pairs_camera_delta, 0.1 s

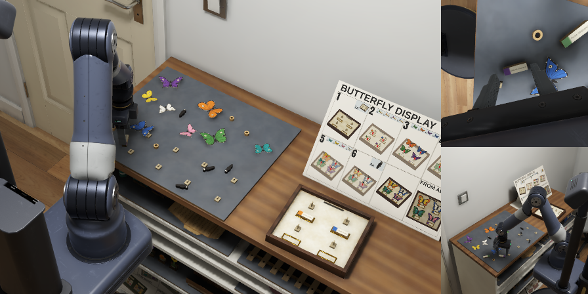R -289 -41 1964, -4 69 73, 7 -72 69, 55. Base. Camera 1443, 3 -69 -72

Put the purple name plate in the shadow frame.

position x=+0 y=+5 z=+7
